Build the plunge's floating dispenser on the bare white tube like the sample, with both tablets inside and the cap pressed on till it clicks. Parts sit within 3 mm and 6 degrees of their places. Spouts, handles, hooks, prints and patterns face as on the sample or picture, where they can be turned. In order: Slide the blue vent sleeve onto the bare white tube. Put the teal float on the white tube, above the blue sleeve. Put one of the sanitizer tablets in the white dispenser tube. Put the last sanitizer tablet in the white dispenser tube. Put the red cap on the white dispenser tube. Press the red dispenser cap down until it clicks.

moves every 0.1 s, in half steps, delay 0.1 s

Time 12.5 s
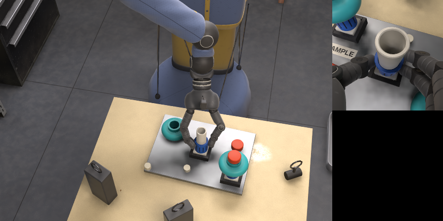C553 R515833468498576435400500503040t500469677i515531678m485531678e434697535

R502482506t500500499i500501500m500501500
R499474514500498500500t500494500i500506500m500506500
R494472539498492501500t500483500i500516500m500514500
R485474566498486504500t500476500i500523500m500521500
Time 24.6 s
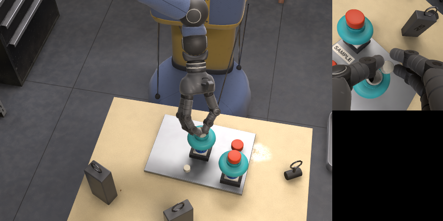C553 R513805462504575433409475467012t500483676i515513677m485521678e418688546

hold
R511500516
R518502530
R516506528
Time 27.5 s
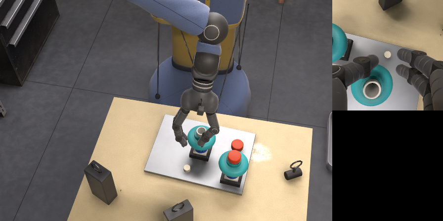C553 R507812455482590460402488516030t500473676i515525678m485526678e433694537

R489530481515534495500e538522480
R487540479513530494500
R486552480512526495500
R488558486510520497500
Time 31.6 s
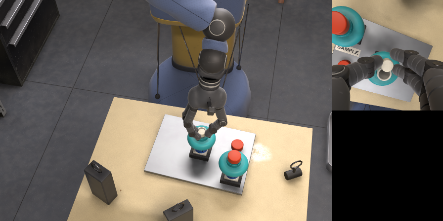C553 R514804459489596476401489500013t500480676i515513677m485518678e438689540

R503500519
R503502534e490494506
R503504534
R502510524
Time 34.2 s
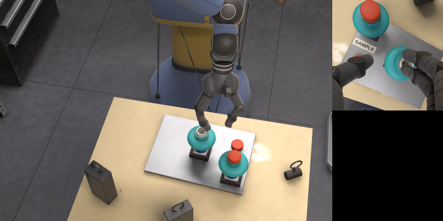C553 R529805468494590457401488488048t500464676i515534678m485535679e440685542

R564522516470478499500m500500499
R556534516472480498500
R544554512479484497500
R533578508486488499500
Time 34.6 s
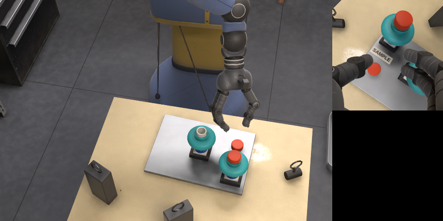C553 R542811470503579439404485476049t500463676i515535678m485535678e448685541

R522584505492492499500e530550464
R511570504494496500500
R503550503494498500500
R500534503
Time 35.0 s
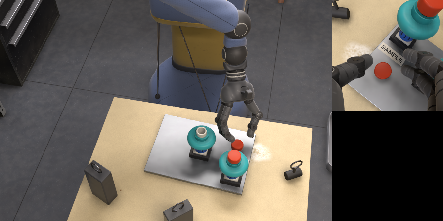C553 R546828471506575435405483472049t500463676i515535678m485535678e455694534

R500518503
hold
hold
hold
R503508500500498500500
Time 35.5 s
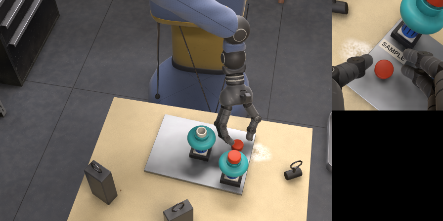C553 R546831471506575434405483472049t500463676i515535678m485535678e456697532

R502522499
R500532500
R501534502t500504500i500496500m500496500
R503526503t500510500i500490500m500489500
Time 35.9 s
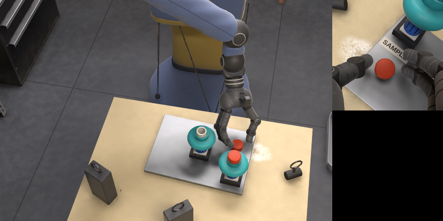C553 R546836471507575434406483471049t500463676i515535678m485535678e456701530

R501516502t500507498i500494499m500495499
Rt500502500i500498500m500499500
R501500502t500503500i500498500m500498500
Rt500514497i500489498m500488498
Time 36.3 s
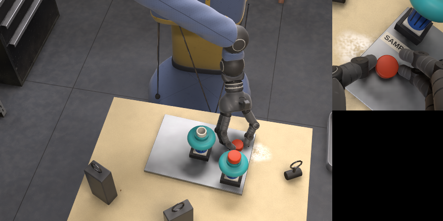C553 R546840471507575434406483471037t500470676i515528677m485530677e457704529

Rt500525491i500481494m500480494
Rt500518493i500487496m500484495
Rt500511497i500497499m500484496
R501496502t500503500i500506503m500487498
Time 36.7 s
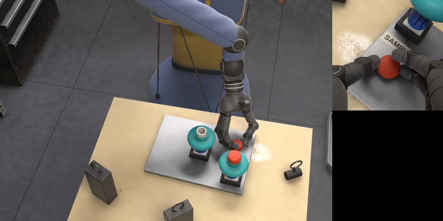C553 R546840471507575434406483471024t500477675i515514674m485532678e457704529

R501486502t500502500
R501472502i500505502
R501448502t500503499i500504501m500491498e492466518
R500426500t500503499m500493498
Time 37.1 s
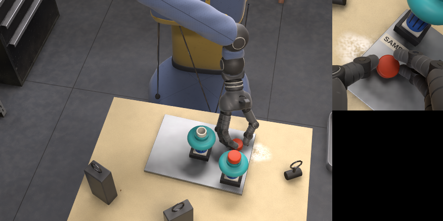C553 R546837471507575434406483471029t500474676i515519676m485530679e456702530

R492412499i500503501m500492498
R480410496
R461414488m500493498
R446426483e431464536
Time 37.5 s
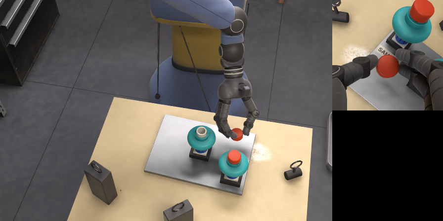C553 R543820470507575434406483471031t500473676i515522677m485530679e450691537

R436444478
R434458478
R442472481
R456480485
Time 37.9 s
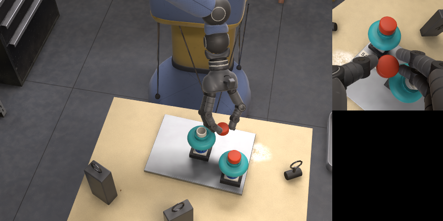C553 R530807466507575434406483471031t500473676i515523677m485529679e434684544

R471486491
R483492496
R494496500
hold
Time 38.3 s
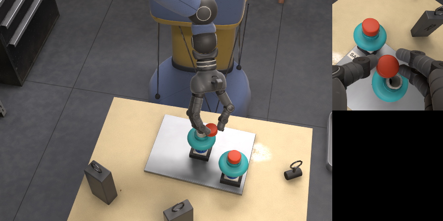C553 R522804463507575434406483471031t500473676i515523677m485530679e426684546

hold
R492498507
R485498513498500501500
R476500518e479496510
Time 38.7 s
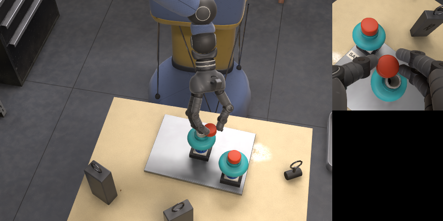C553 R521804464507575434406483471031t500473676i515523677m485530679e425684547

R472504519
R480508514
R491510508
R500512503
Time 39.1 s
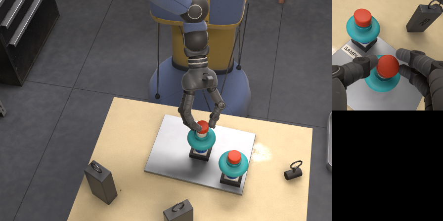C553 R515806467507574433406483471031t500473676i515523677m485529679e421683549

R503512503
R504512502
R501512502
R501512502
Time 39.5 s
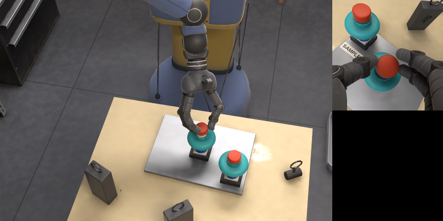C553 R515809467506574434406483471031t500473676i515523677m485529679e421685547

R503510503
R503506503
hold
hold
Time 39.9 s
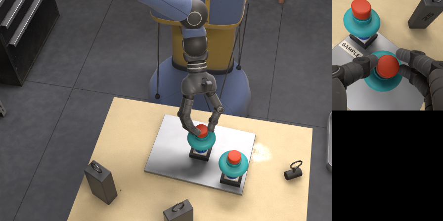C553 R515811467506575434406483471031t500473676i515523677m485529679e421687546

R501498502t500503500m500494499
R500496500t500501500m500498500
R500494500t500499500i500501500m500501500
R500492500t500498500i500503500m500502500
R501482502t500497500i500504500m500504500
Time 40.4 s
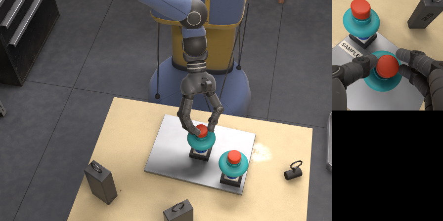C553 R515811467506575434406483471033t500471677i515523677m485530679e421686546

R501472502i500504500
R491468502i500504500m500501499
R480470501t500499499i500504500e477488520
R466482500t500499500i500504501m500499500
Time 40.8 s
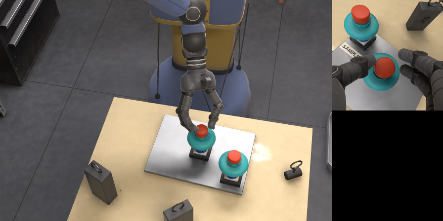C553 R514806467506575434406483471039t500469677i515527677m485533679e419684549

R463498500m500499500
R474510501
R493514501i500501500
R503516500
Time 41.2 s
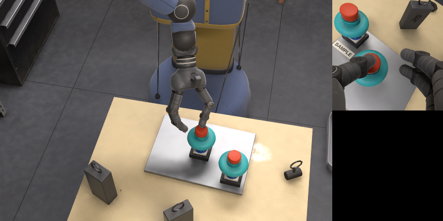C553 R507805467507575434406483471042t500468677i515531678m485532678e412684552

R504516502
R501520502
R498524501t500497501
R497524500t500495501
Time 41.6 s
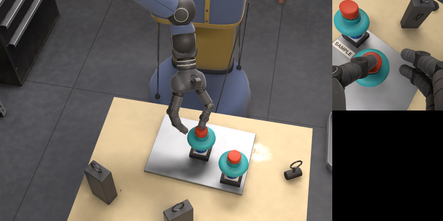C553 R507807467508574433406484471039t500471675i515531678m485532678e412686550

Rt500494502
Rt500493503
Rt500493503
R497520500t500492503
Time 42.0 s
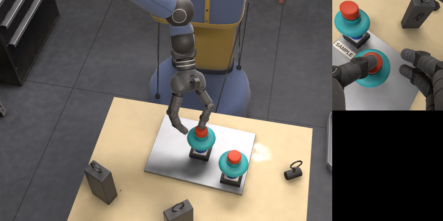C553 R507808467509574433405485472039t500471675i515531678m485532678e411687550

R498506501t500492503
R498488501t500487503i500504500m500504500e518482506
R501458504t500477502i500513500m500512500e514466520
R503426513500502503500t500470500i500520500m500520500e503458534
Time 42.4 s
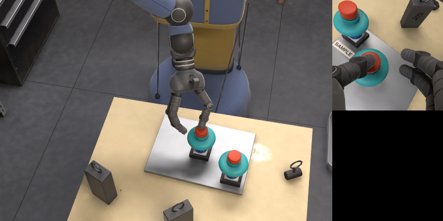C553 R506807467508575434405485471045t500465677i515532678m485532678e411686551

R500414531502512493500i500525500m500525500e487458543
R496424545505520485500t500489499e480466544
R495440546506520482500t500498499e477474538
R498454541505518485500
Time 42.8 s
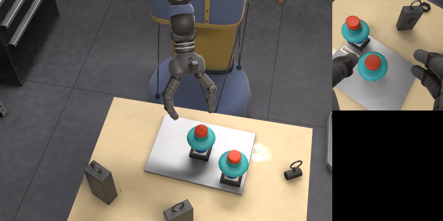C553 R506791473507575434403490479097t500437677i515557679m485557679e409676561

R501470528505512490500
R502482517503508495500
R501490507500504497500
hold
